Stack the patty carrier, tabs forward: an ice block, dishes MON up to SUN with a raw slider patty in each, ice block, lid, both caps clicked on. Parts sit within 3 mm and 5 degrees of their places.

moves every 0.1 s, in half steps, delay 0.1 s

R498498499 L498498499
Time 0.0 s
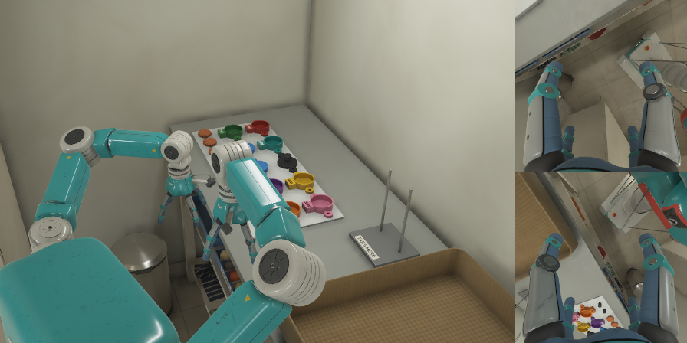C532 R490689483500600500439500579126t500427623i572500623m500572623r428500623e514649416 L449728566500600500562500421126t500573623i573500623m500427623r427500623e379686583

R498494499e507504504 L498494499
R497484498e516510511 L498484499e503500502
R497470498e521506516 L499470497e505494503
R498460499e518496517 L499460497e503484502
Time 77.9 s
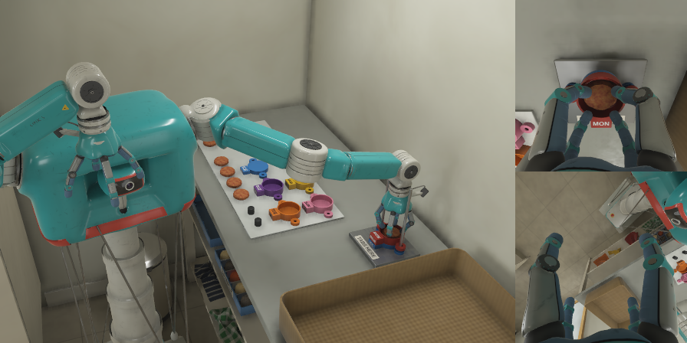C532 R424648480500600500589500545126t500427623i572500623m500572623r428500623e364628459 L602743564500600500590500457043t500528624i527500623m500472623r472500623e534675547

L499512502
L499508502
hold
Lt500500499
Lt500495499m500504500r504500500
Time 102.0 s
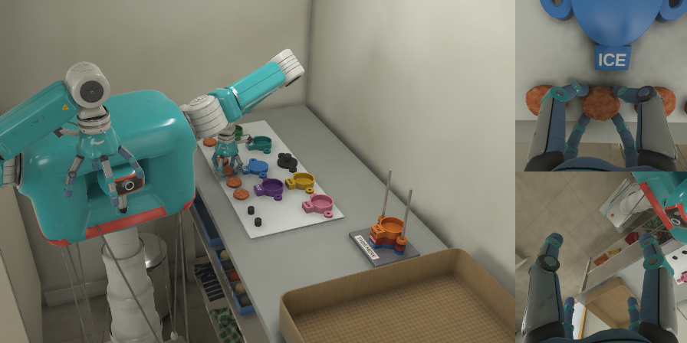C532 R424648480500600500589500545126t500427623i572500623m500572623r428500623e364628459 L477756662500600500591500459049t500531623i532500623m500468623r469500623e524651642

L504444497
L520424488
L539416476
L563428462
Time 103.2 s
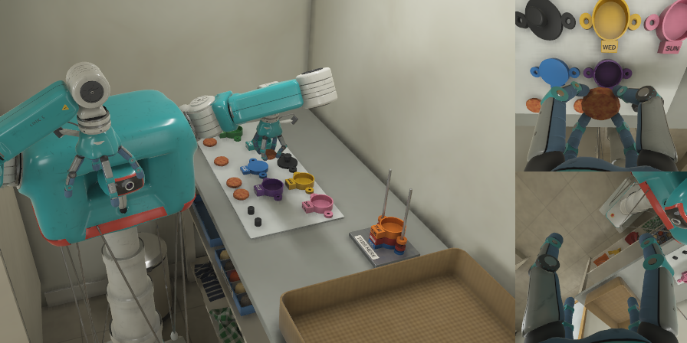C532 R424648480500600500589500545126t500427623i572500623m500572623r428500623e364628459 L516723637500600500591500459048t500530622i531500623m500469623r470500623e541639580

L581456440
L581458440500500500500
L581458440
L581456440
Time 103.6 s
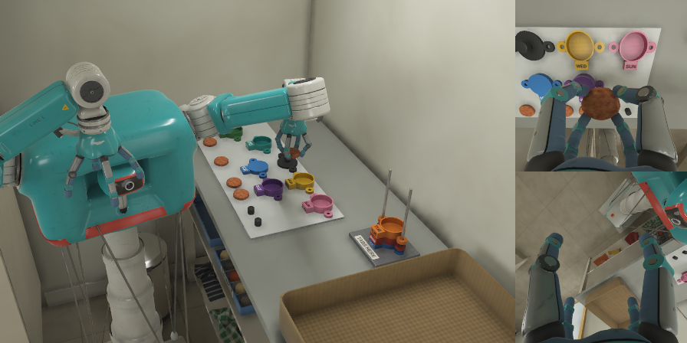C532 R424648480500600500589500545126t500427623i572500623m500572623r428500623e364628459 L534714624500600501591500458048t500530622i531500623m500469623r470500623e534637558

L580456439
L580458439
L578458438
L578456438500502500500
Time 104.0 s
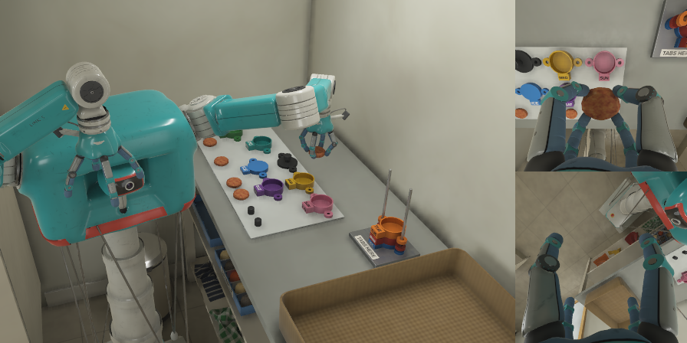C532 R424648480500600500589500545126t500427623i572500623m500572623r428500623e364628459 L552705610500600500591500458048t500530622i531500623m500469623r470500623e526637545

L578456438
L577460435t500495499m501508498r506501499
L578464434498500499500e496500495
L579470432e503500504
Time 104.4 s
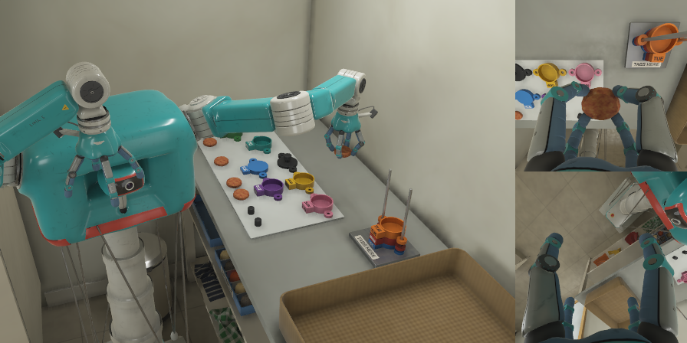C532 R424648480500600500589500545126t500427623i572500623m500572623r428500623e364628459 L571695594500600501590500457048t500530623i531500623m500469623r469500623e523638540

L579474432e510506508
L580482430500500500500i492501498m501508498e515512511
L579490427i492501498m501508498
L578496426i492501498m501508498
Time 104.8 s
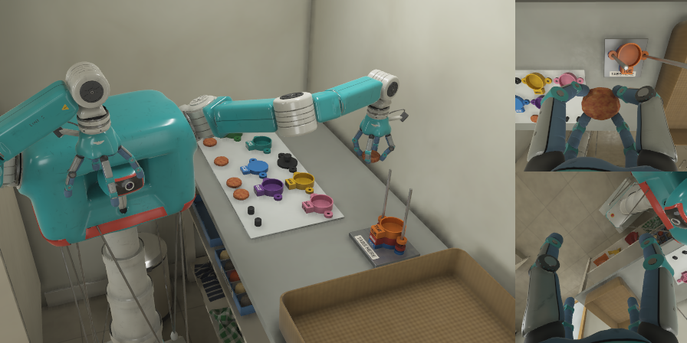C532 R424648480500600500589500545126t500427623i572500623m500572623r428500623e364628459 L586692580500600501590501457048t500530623i531500623m500469623r469500623e524639541

L577504428i492501498m501508498
L562532443498502499500i492501498m501508498r507501499
L543564460i492501498m501508498r507501499e523544515
L521590479i492501498m501508498e513548501
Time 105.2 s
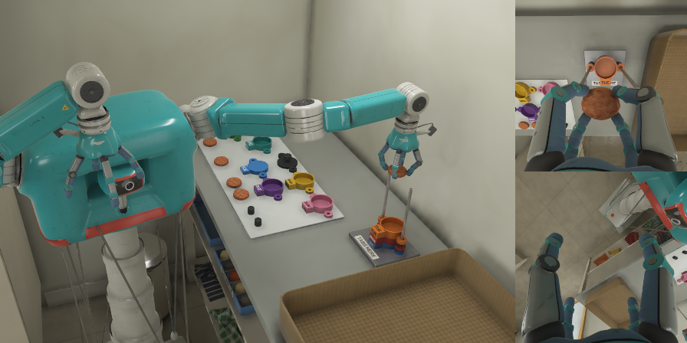C532 R424648480500600500589500545126t500427623i572500623m500572623r428500623e364628459 L602699565499600500590501456048t500530623i531500623m500469623r470500623e532649547

L506602494i492501498m501508498r507501498e503552490
L499606502i492501498m501508498r507501498e503556490
L498606503i492501498m501508498r506501498
L498598503i492501498m501508498r506501498
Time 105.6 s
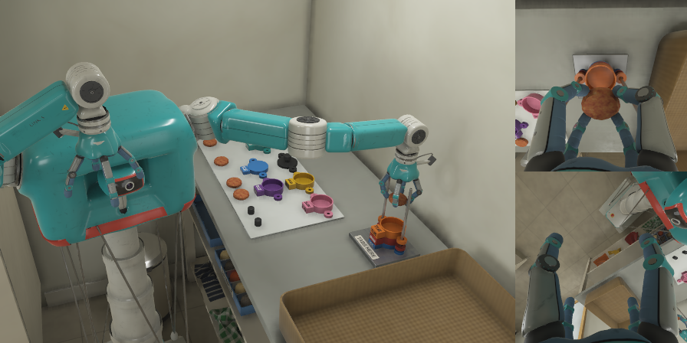C532 R424648480500600500589500545126t500427623i572500623m500572623r428500623e364628459 L603719564500600500590500456048t500530623i531500623m500469623r470500623e533657546

L499584502i492501498m501508498r506501498
L499554502i492501498m501508498r506501499
L499526502i492501498m501508498r506501499
L499508502i492501498m502508498r506501499
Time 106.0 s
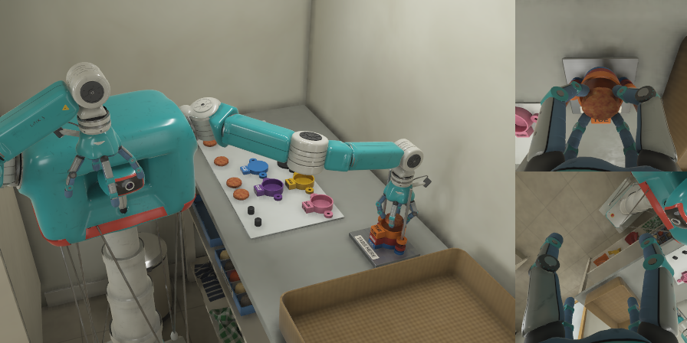C532 R424648480500600500589500545126t500427623i572500623m500572623r428500623e364628459 L603735565500600500590500456048t500530623i531500623m500469623r469500623e534669546

L499502502i492501498m501508498r507501498
Li492501498m502508498r507501498
Li491501498m502508498r507501498
Li491501498m502508498r506501499
Li492501498m502508498r506501499
Li492501498m502508498r506501499
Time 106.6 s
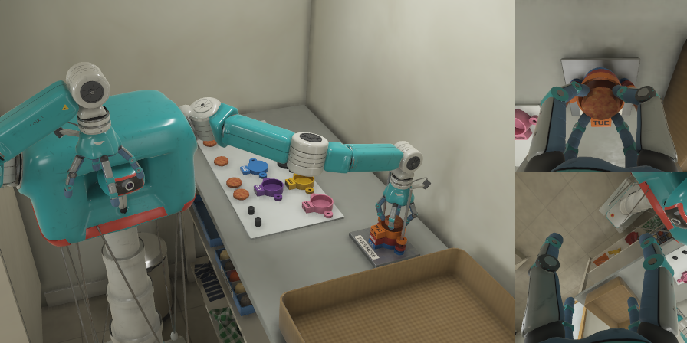C532 R424648480500600500589500545126t500427623i572500623m500572623r428500623e364628459 L603736565500600500590500456048t500530623i531500623m500469623r469500623e534670547

Li492501498m502508498r506501498
Li492501498m502508498r506501498
L497496501i492501498m502508498r506501498
Li492501498m502508498r506501499
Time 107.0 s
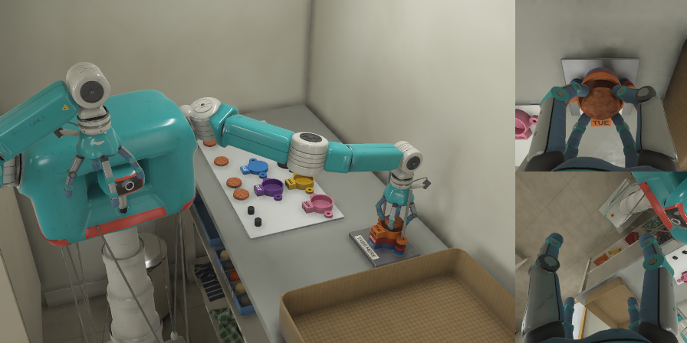C532 R424648480500600500589500545126t500427623i572500623m500572623r428500623e364628459 L603736564500600500590500456048t500530623i531500623m500469623r470500623e534670546

L499496502i492501498m502508498r506501499
Li492501498m502508498r506501499
Li492501497m502508498r506501498
L498500503i492501497m502508498r506501498
L496504503i492501498m502508498r506501498
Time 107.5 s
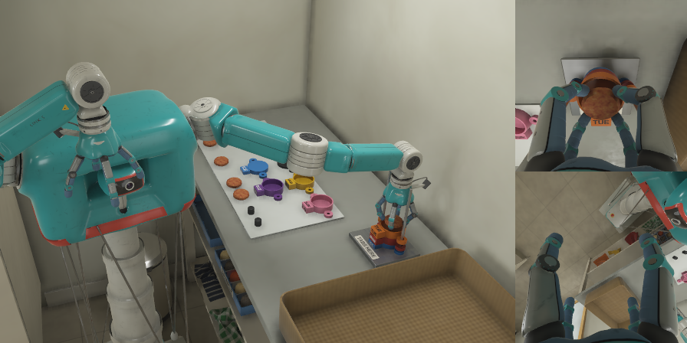C532 R424648480500600500589500545126t500427623i572500623m500572623r428500623e364628459 L603736564500600500590500456048t500530623i531500623m500469623r469500623e534670546

L497506501t500498499i496501499m501504499r503501499
Lt500499500i500500501m500501500r500500501
Lt500501500i501500500m500498500r499500500
Lt500503500i502500500m500497500r497500500
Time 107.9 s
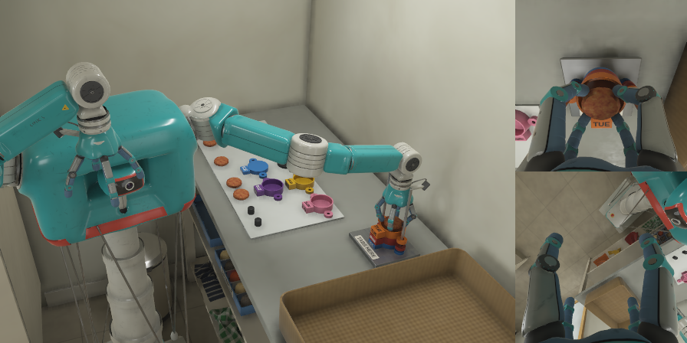C532 R424648480500600500589500545126t500427623i572500623m500572623r428500623e364628459 L602738565500600500590500456049t500531623i532500623m500468623r468500624e534670546

Lt500504500i503500500m500496500r496500500
Lt500504500i503500500
Lr497500500
Lt500502500i502500500
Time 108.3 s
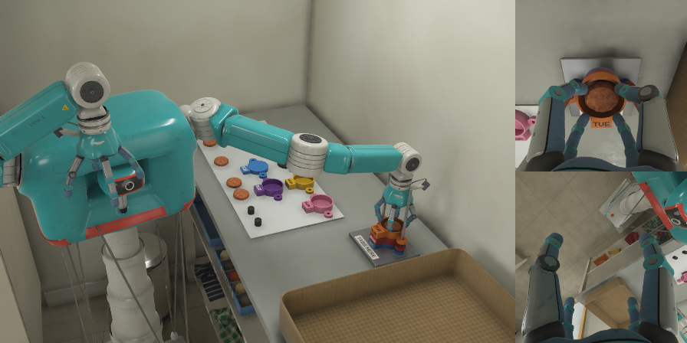C532 R424648480500600500589500545126t500427623i572500623m500572623r428500623e364628459 L602738565500600500590500456057t500535623i535500623m500465623r465500624e534670546

Lm500499500
hold
Li501500500
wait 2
L499472502e503482499
L499442502e496460495
Re498496499 L499414502e496450495
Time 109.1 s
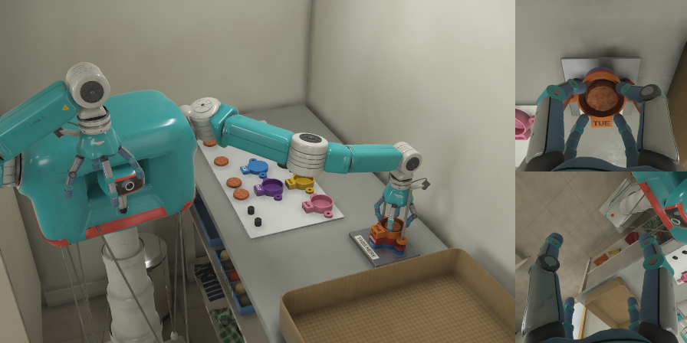C532 R424648480500600500589500545126t500427623i572500623m500572623r428500623e364628459 L603736565500600500590500456059t500536623i537500623m500464623r463500624e534669546

L500398500e498446499
L499392502e496442503
L499388502e494438506
L499388502e496444511
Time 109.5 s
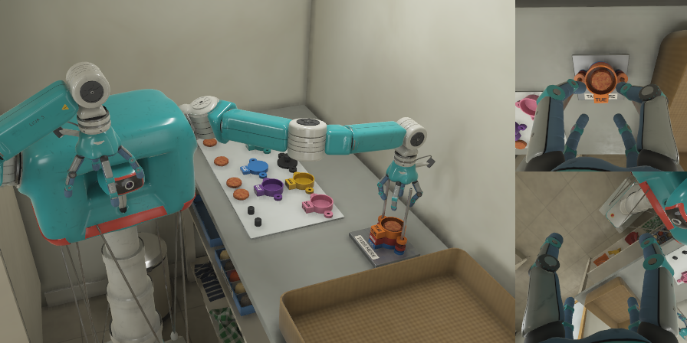C532 R424648480500600500589500545126t500427623i572500623m500572623r428500623e364627459 L603713565500600500590500456059t500536623i537500623m500464623r463500624e532654546

L496392507t500504500i504500500m500495500r496500499e495446513
L477418533t500513500i513500500m500487500r487500499e487452502
L456448562r487500500e481462489
L442474580500498500500r491500500e479472484
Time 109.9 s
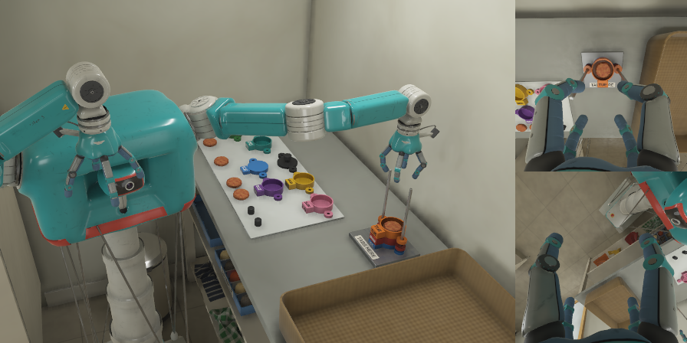C532 R424648480500600500589500545126t500427623i572500623m500572623r428500623e364627459 L599693569500600500590500456075t500544623i544500623m500456623r456500623e530643546

L437492584t500503500m500496500e484478489
L437504589e489482496
L437512589e496488503
L438522587e503496506
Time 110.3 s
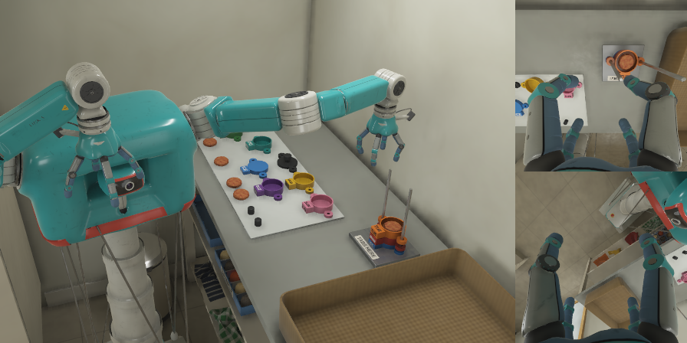C532 R424648480500600501589500545126t500427623i572500623m500572623r428500623e364628459 L588692585500600500590500457085t500549623i549500623m500451623r451500623e527639545

L441534586e509502512
L444544581500498500500e515506518
L446552576e520512522
L447560574e524516527
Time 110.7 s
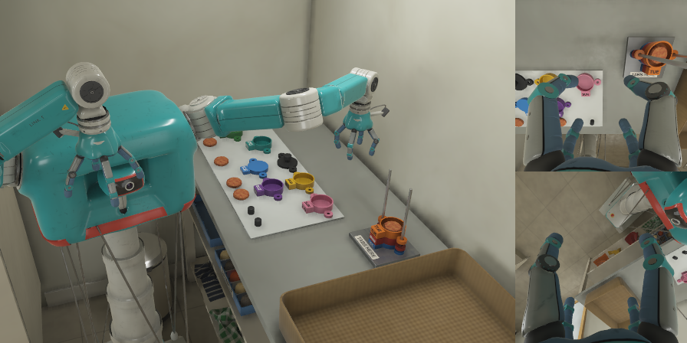C532 R424648480500600500589500545126t500427623i572500623m500572623r428500623e364627459 L575699603500600499590499457085t500549623i549500623m500451623r451500623e529639548

L448564572e527518533
L451564571e529518539
L451564571502498501500e529520546
L449564570
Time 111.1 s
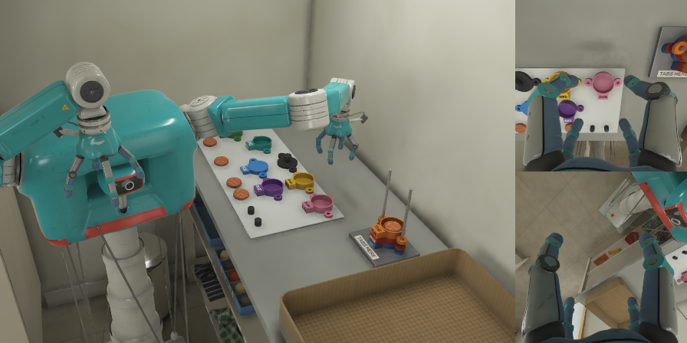C532 R424648480500600500589500545126t500427623i572500623m500572623r428500623e364627459 L562715621500600500591500458085t500549623i549500623m500451623r451500623e536644558

L449564570
L451564571
L451564571
L455558564
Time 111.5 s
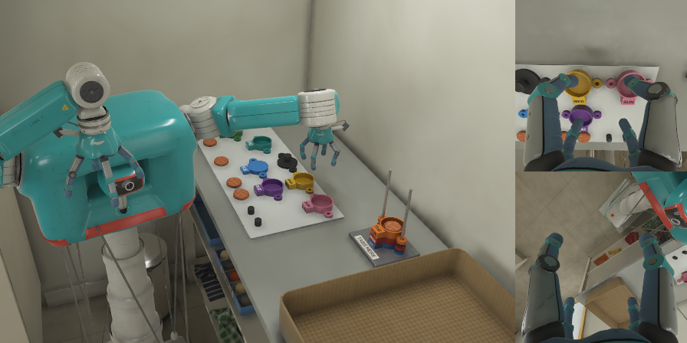C532 R424648480500600501589500545126t500427623i572500623m500572623r428500623e364627459 L551730636500600500591500458085t500549623i549500623m500451623r451500623e543649572

L461548554
L473530536
L487514520500498500500
L495506509
